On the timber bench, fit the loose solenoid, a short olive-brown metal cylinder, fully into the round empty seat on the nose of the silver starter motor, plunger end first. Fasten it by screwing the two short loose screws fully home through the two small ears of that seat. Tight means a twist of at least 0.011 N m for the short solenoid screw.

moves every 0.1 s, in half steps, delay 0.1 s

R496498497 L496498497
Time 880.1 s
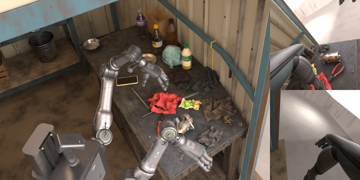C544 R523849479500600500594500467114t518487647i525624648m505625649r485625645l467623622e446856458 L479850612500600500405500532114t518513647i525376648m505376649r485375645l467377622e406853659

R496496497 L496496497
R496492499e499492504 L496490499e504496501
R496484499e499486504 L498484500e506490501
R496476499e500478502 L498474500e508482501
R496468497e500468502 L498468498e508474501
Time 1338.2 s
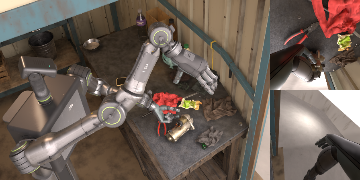C544 R524722479500600500594500467114t518487647i525624648m505625649r485625645l467623622e446729458 L510905602599510493511401511017t518469648i518420649m507448588r488452578l474453571e383865637

hold
hold
L490472497
L485448492500498500500
L489434482498486500500
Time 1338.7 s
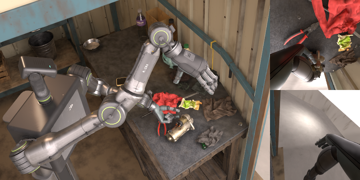C544 R524722479500600500594500467114t518487647i525624648m505625649r485625645l467623622e446729458 L510903602599510493511401511017t518469648i518420649m507448588r488452578l474453571e383864639

L496436473498472500500
L505444466496460499500
L512450463496454499500
L516460462496450499500
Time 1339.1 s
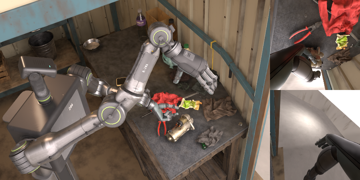C544 R523722479500600500594500467114t518487647i525624648m505625649r485625645l467623622e446729458 L509894599599510507509401513017t518469648i518420649m507448588r488452578l474453571e387870631

L520470463496450499500
L522480461496450501500
L522488461496450501500
L524494461496450501500
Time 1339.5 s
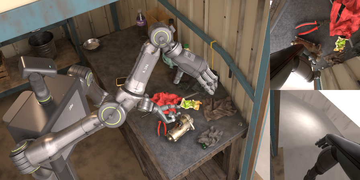C544 R524722479500600500594500467114t518487647i525624648m505625649r485625645l467623622e446729459 L513889594594511533506402518017t518469648i518420649m507448588r488452578l474453571e396880611

L524496461496450501500
L526498460496450501500
L526498460496450501500
L526500462496450501500
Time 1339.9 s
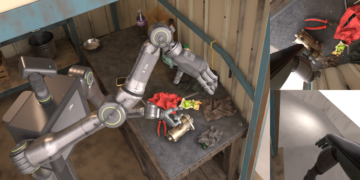C544 R524722479500600500594500467114t518487647i525624648m505625649r485625645l467623622e446729459 L517889590581513557501402521017t518469648i518420649m507448588r488452578l474453571e408885591

L526502465496450499500
L525506471498450500500
L524510475498452502500
L523514479496452501500
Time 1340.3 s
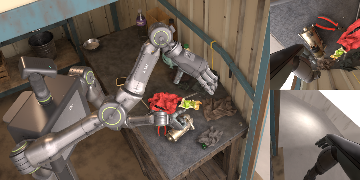C544 R524722479500600500594500467114t518487647i525624648m505625649r485625645l467623622e446729459 L520890586562514577495403522017t518469648i518420649m507448588r488452578l474453571e420884577

L523514483496452501500
L522516485496454499500
L520516489496460499500
L514522498496470499500
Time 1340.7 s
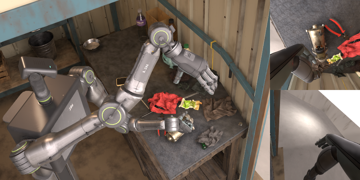C544 R524722479500600500594500467114t518487647i525624648m505625649r485625645l467623622e446729459 L524893584539516591490403522017t518469648i518420649m507448588r488452578l474453571e432879571

L509528509
L498526516498492502500
L491520517
L490516511
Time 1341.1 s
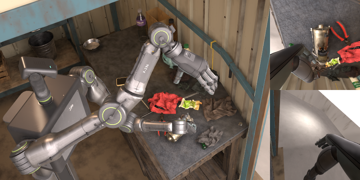C544 R524722479500600500594500467114t518487647i525624648m505625649r485625645l467623622e446729459 L525898585529517594488403522017t518469648i518420649m507448588r488452578l474453571e435878572

L496518501
L503518492
L508516487i500499500
L508516489i499496501
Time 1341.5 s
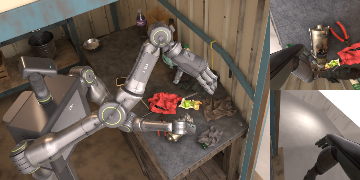C544 R523722479500600500594500467114t518487647i525624648m505625649r485625645l467623622e446729459 L524901586529518594488403522015t518469648i519424648m507448588r488452578l474453571e435878571

L505516495i499493501
L498520502i498491502
L491520509i498491502
L486518512i499493501
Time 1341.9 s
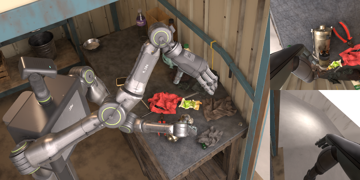C544 R524722478500600500594500467114t518487647i525624648m505625649r485625645l467623622e446729459 L525904585529518594488403522018t518469648i518419649m507448588r488452578l474453571e434878571

L486512510i500499500
L491510503i500502499
L501506494i500503499
L511492483
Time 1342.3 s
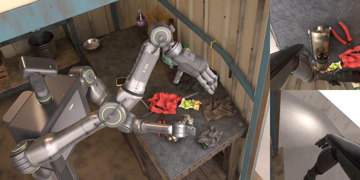C544 R523722479500600500594500467114t518487647i525624648m505625649r485625645l467623622e446729459 L524907586529518594488403522019t518469648i518418649m507448588r488452578l474453571e433879571

L517478478i500501500
L515464482
L508456489
L496456501
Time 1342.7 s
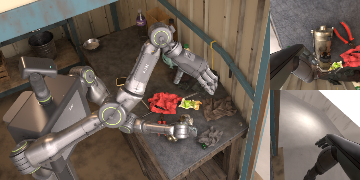C544 R524722479500600500594500467114t518487647i525624648m505625649r485625645l467623622e446729459 L526904584529518594488403522018t518469648i518419649m507448588r488452578l474453571e436878569

L486462512
L479476517
L479492519
L486508510
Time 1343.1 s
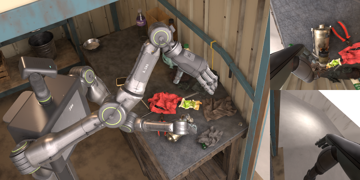C544 R523722479500600500594500467114t518487647i525624648m505625649r485625645l467623622e446729459 L525898585529518594488403522018t518469648i518419649m507448588r488452578l474453571e435878572

L496516501
L505518491
L508516487
L508516489
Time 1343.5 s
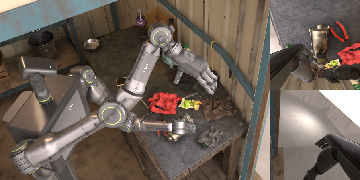C544 R523722479500600500594500467114t518487647i525624648m505625649r485625645l467623622e446729459 L524901586529518594488403522016t518469648i519424648m507448588r488452578l474453571e435878571

L503516494i499494501
L497520504i499492502
L491520509i499491502
L486522514i498488502
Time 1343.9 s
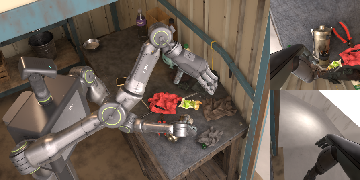C544 R524722478500600500594500467114t518487647i525624648m505625649r485625645l467623622e446729459 L525903584529518594487403522014t518469648i519427647m507448588r488452578l474453571e435878570

L483522516i498485503
L486522512i498482504
R496498501 L491520505i497478504
R495498503 L498510498i497474505
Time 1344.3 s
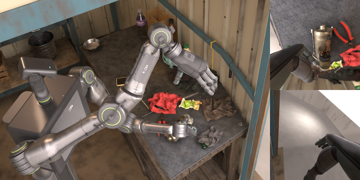C544 R523722478500600500594500467114t518487647i525624648m505625649r485625645l467623622e446729459 L525904584530517594486403522011t518469648i519432646m507448588r488452578l474453571e434879570

L503500494i497471505
L503496494i497469505
L507484491i500504499
R493498493 Li501514498
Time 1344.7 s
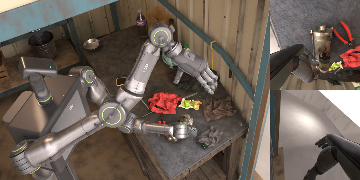C544 R524722480500600500595500467114t518487647i525624648m505625649r485625645l467623622e446729459 L526905585529518594488403522026t518469648i517403651m507448588r488452578l474453571e435878570

R494500489 Li501515498
L499496494
hold
R495498503 L498498502
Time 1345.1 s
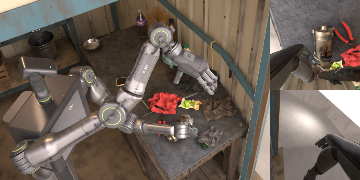C544 R523722478500600500594500467114t518487647i525624648m505625649r485625645l467623622e446729458 L526904583529518594488403522018t518469648i518418649m507448588r488452578l474453571e436878569

hold
R494498501
hold
hold
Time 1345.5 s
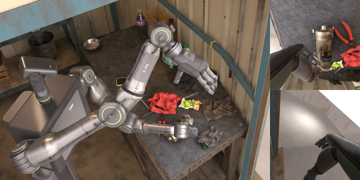C544 R524722479500600500594500467114t518487647i525624648m505625649r485625645l467623622e446729459 L526904584529518594488403522018t518469648i518419649m507448588r488452578l474453571e436878569

hold
hold
L496498499
hold
hold
